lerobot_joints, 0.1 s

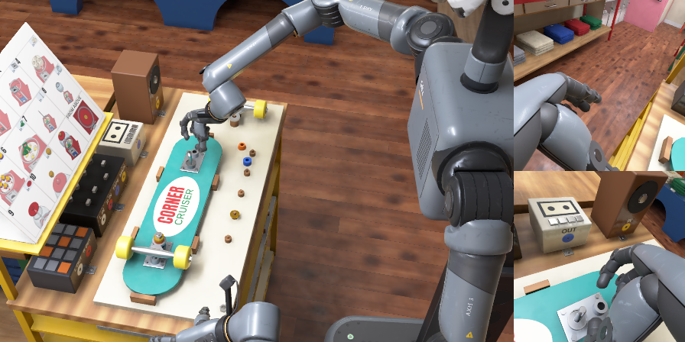R joints 65 62 -86 78 -128 54 -66, 643 -300 118, 18 24 -95, 52 -85 -11, 22, tips 17 20 108, 26 73 109, 6 44 74, -13 40 66. L joints -3 36 4 97 -136 45 -124, 590 289 165, 38 -61 -69, -76 -63 14, 96, tips 17 13 122, 29 -106 123, 6 -107 125, -18 -107 121. Torso joints 778. Camera 410 936 1313, 3 -69 -72, -100 -6 1
{"right_j1.pos": 64.9, "right_j2.pos": 61.6, "right_j3.pos": -86.4, "right_j4.pos": 77.6, "right_j5.pos": -127.6, "right_j6.pos": 53.6, "right_j7.pos": -65.6, "right_grip.pos": 23, "right_thumb_x.pos": 17.0, "right_thumb_y.pos": 19.7, "right_thumb_z.pos": 108.1, "right_index_x.pos": 26.4, "right_index_y.pos": 73.2, "right_index_z.pos": 109.4, "right_middle_x.pos": 5.6, "right_middle_y.pos": 43.6, "right_middle_z.pos": 74.4, "right_ring_x.pos": -13.1, "right_ring_y.pos": 40.5, "right_ring_z.pos": 66.3, "left_j1.pos": -2.6, "left_j2.pos": 36.0, "left_j3.pos": 3.5, "left_j4.pos": 96.8, "left_j5.pos": -135.6, "left_j6.pos": 45.0, "left_j7.pos": -124.0, "left_grip.pos": 100, "left_thumb_x.pos": 16.9, "left_thumb_y.pos": 12.6, "left_thumb_z.pos": 122.0, "left_index_x.pos": 29.1, "left_index_y.pos": -106.0, "left_index_z.pos": 123.5, "left_middle_x.pos": 5.6, "left_middle_y.pos": -106.9, "left_middle_z.pos": 124.6, "left_ring_x.pos": -18.0, "left_ring_y.pos": -107.0, "left_ring_z.pos": 121.0, "t1.pos": 778.4}

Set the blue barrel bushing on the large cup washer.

{"right_j1.pos": 64.9, "right_j2.pos": 61.6, "right_j3.pos": -86.4, "right_j4.pos": 77.5, "right_j5.pos": -127.6, "right_j6.pos": 53.6, "right_j7.pos": -65.6, "right_grip.pos": 35, "right_thumb_x.pos": 17.0, "right_thumb_y.pos": 9.8, "right_thumb_z.pos": 119.1, "right_index_x.pos": 27.4, "right_index_y.pos": 86.2, "right_index_z.pos": 122.4, "right_middle_x.pos": 5.6, "right_middle_y.pos": 43.7, "right_middle_z.pos": 74.2, "right_ring_x.pos": -13.3, "right_ring_y.pos": 40.5, "right_ring_z.pos": 65.6, "left_j1.pos": -2.6, "left_j2.pos": 36.0, "left_j3.pos": 3.5, "left_j4.pos": 96.8, "left_j5.pos": -135.6, "left_j6.pos": 45.0, "left_j7.pos": -124.0, "left_grip.pos": 100, "left_thumb_x.pos": 16.8, "left_thumb_y.pos": 12.6, "left_thumb_z.pos": 122.0, "left_index_x.pos": 29.1, "left_index_y.pos": -105.9, "left_index_z.pos": 123.5, "left_middle_x.pos": 5.6, "left_middle_y.pos": -106.9, "left_middle_z.pos": 124.6, "left_ring_x.pos": -18.0, "left_ring_y.pos": -107.0, "left_ring_z.pos": 121.0, "t1.pos": 778.4}
